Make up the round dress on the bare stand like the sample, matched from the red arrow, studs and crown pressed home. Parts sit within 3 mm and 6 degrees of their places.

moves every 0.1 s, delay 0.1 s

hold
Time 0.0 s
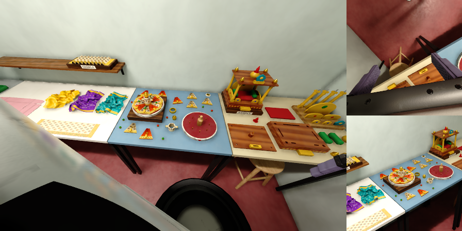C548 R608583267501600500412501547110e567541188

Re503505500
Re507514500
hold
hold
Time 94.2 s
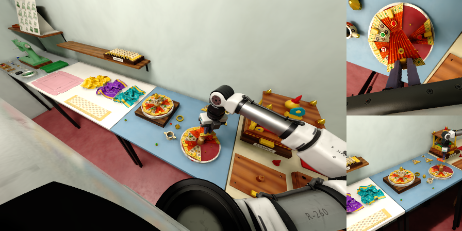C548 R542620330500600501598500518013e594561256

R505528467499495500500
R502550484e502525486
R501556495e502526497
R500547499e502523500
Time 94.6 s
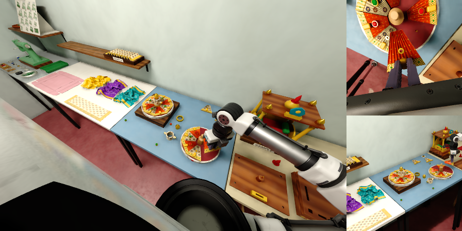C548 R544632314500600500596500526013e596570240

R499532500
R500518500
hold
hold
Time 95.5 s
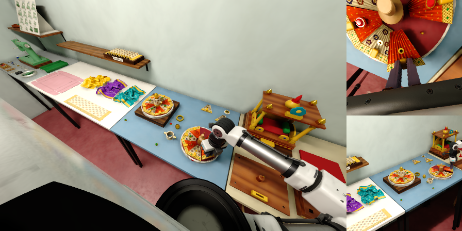C548 R545644315500600500597500526013e596575241

R501505501
R500506501
R500506500
R500505500
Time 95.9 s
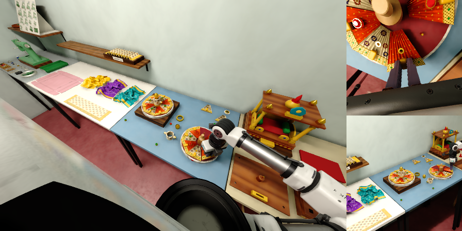C548 R545646315500600500597500526013e596576241

R500505500
R500506500
R500506500
R500506500
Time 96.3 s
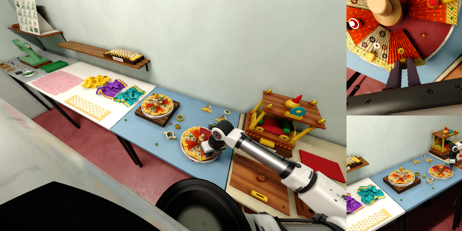C548 R545649315500600500597500526013e596578241

R500504500
hold
hold
R500500500500500500516
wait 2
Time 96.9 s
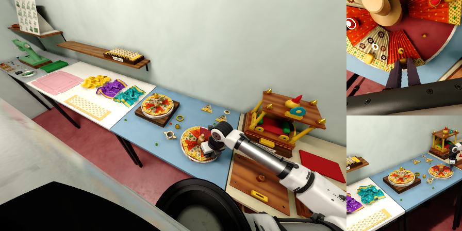C548 R545650315500600500597500526013e596578241

hold
hold
hold
R500499500
R500493500
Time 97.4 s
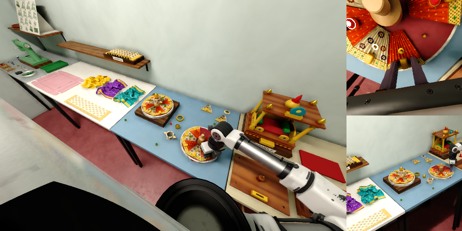C548 R545650315500600500597500526029e596578241

R501485502500501500500
R506478509500503500500
R512476519500507500500
R519484533500512500500e500491521
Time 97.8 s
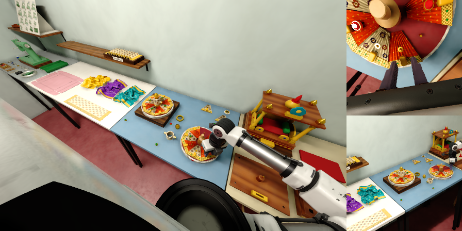C548 R546645317500600500597500524029e596576242

R525495544500516499500e500496530
R528501549500518499500e499501534
R529503550500518500500e497503535
R529504550500518500500
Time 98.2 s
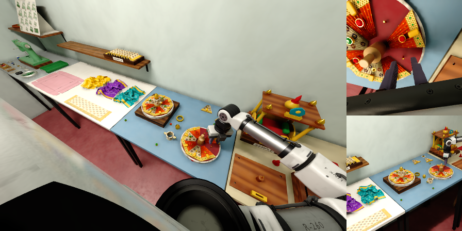C548 R557641336500600499600500500029e595574256

R529506549501518499500
R529507549501518499500
R529507549501519499500e490505538
R529508549501519499500e488503539
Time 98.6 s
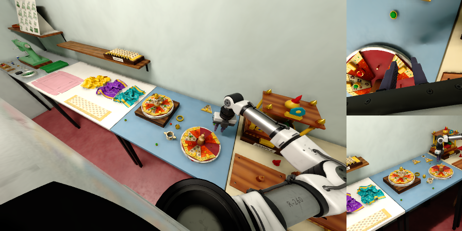C548 R568643354499600499597500476029e593577268

R528509548501518499500e486504538
R526510544501516499500e484508538
R523509537500513499500e484505532
R516508525500509499500
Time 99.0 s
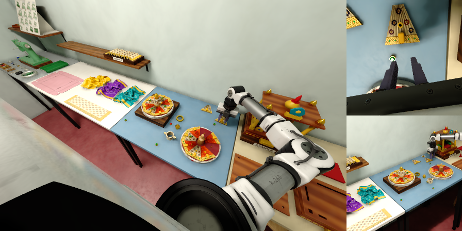C548 R580648376499600499587500450029e585580288

R509507515501506499500
R505503507
hold
hold
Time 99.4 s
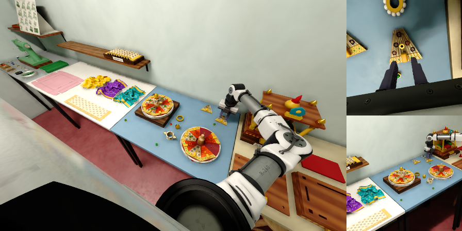C548 R583649381500600500583500444029e583580291

R500502500
R500505500
R500510500
R500514500500501500500
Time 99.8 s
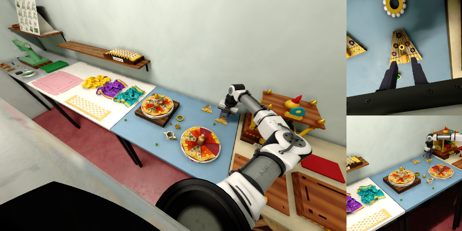C548 R584650381500600500583500444029e583582292

R500515500
R500512500500500500500
R500508500
hold
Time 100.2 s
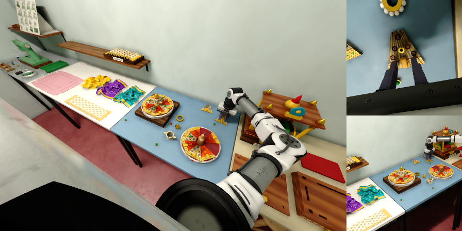C548 R584656381500600500582500443029e583584292

hold
hold
R500500500500500500471
hold
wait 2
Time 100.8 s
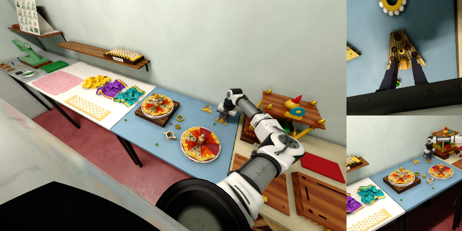C548 R584657381500600500582500443029e582585292

hold
hold
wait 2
R500497500500501500500
R499491499500503500500
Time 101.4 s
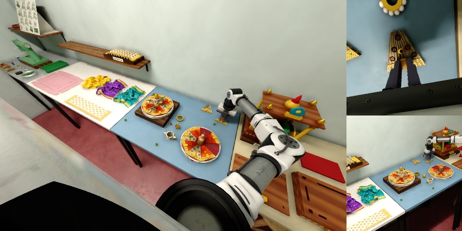C548 R583657381500600500582500443013e582585292

R498486495500511500500
R496484490500523500500e507489489
R493483486500534501500e509488485
R492484483500540501500e509492485
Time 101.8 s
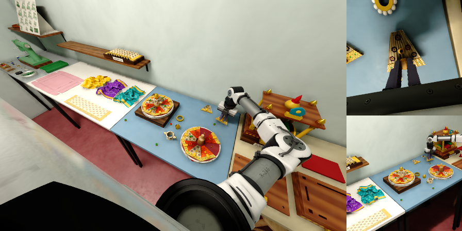C548 R582651379500600500566500425013e585581288

R492486481499543501500e509493482
R492488481499545500500
R492489481499545500500
R491489481500545501500e507494484
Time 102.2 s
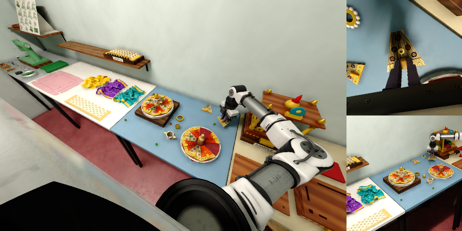C548 R579645372500600500517500401013e588578282

R491490481500545501500
R492490481499545500500
R492491481499545500500
R491491482499546501500e505494484
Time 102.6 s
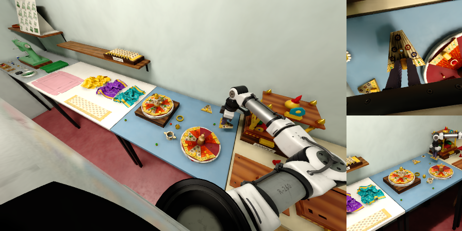C548 R575640363500600500446500416013e592577273

R491491482500546501500
R492491481500545500500
R492492481499545500500e504496485
R492493481499546500500e504496485
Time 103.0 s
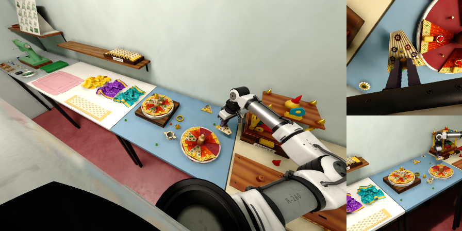C548 R572636355500600501405500468013e594575266

R491493481499546500500e504497485
R491493481500546501500
R492493482500545501500
R492494481499545500500
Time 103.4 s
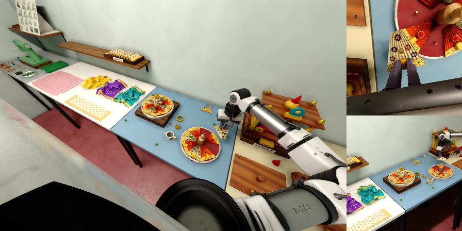C548 R568634347500600500406500534013e595575259

R491494481499546500500
R491494481500546500500e501488485
R492494481500546500500e501487485
R492494481499546500500e501491485
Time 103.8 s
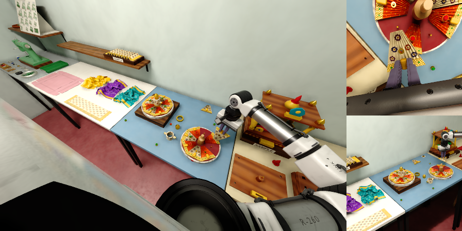C548 R565631340500600500440500580013e595573254

R491495482499545501500e501496485
R492496482500545501500e500496485
R492498481500546500500e500496484
R492502481499545500500e500498485
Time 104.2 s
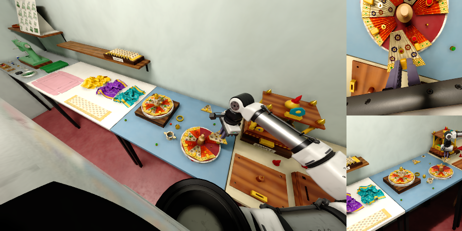C548 R562629332500600500503500600013e596570248

R494515486499535500500e500504490
R497535493500517500500
R499541498
R499530500
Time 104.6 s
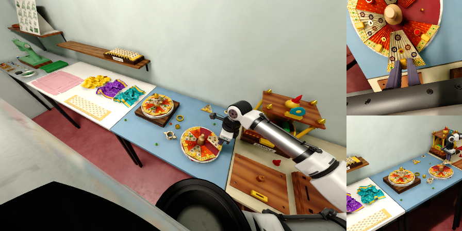C548 R559635326500600500549500587013e596572243

R500516500500500500500
hold
R500501500
hold
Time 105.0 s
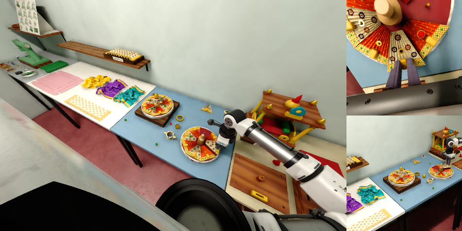C548 R559644326500600500549500587013e596577244

R500500500
R500501500
R499503500
R499505500
R499506499
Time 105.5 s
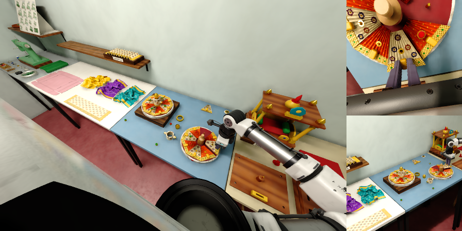C548 R559645326500600500549500587013e596578244

R500506499
R500506500
R500506500
R500506500e500498501
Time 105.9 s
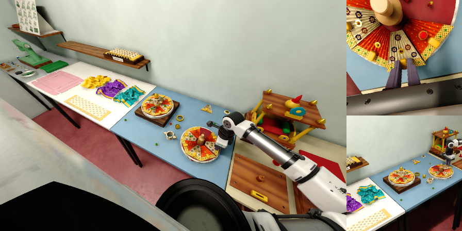C548 R559648326500600500549500587013e596579244

R500506500e500498501
R500505500e500501500
R500505500
R500504500
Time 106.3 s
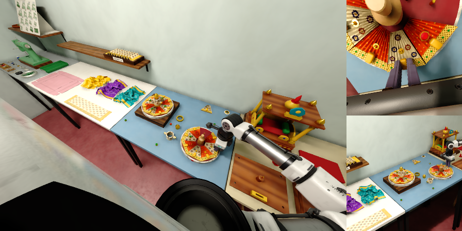C548 R559651326500600500549500587013e596579244

hold
hold
R500501500500500500516
hold
hold
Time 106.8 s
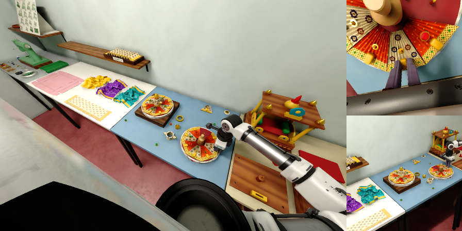C548 R559651326500600500550500587013e596580244

hold
hold
hold
R500497500
R500490500
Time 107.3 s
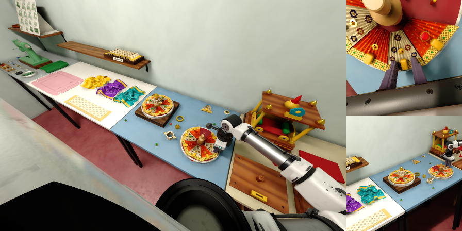C548 R559652326500600500549500587029e596580244

R500483502500496500500
R501478508500488501500
R501479515500477501500
R501487521500466501500e500491520
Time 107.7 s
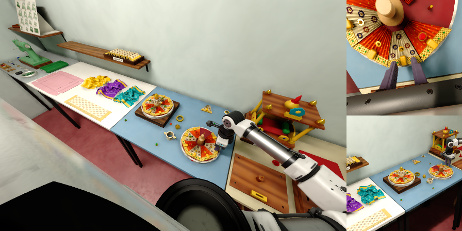C548 R559645327500600500543500591029e596577245

R501495525501459502500e499494524
R501498526501456502500
R501499526500455502500
R501500526500456501500
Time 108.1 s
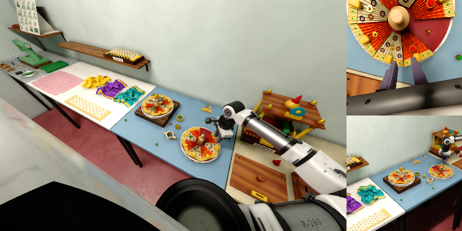C548 R559641338497600499479500598029e595575257

R501501526500456501500e496499527
R501501526500455501500e494498529
R502501526499455501500e494499527
R502502526499456501500e493500527
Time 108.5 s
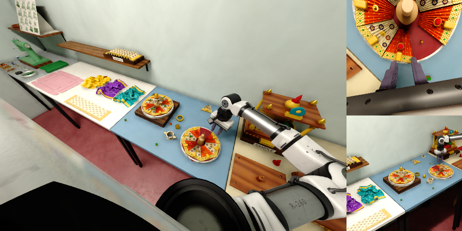C548 R560641348497600496430500571029e594575266

R502503526499456501500e491502529
R502501526499456500500e490501529
R502501526499456500500e490499526
R503503526499455500500e489498526
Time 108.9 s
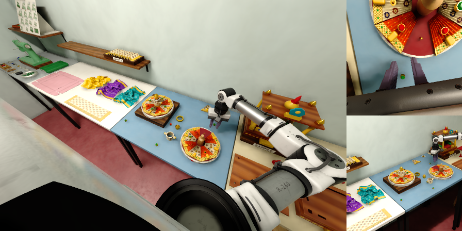C548 R560643359499600492401500514029e590576278

R503502526499455499500e489496525
R502502526499456499500e488498525
R502502527499456499500e488499523
R503503527500455499500e488499522
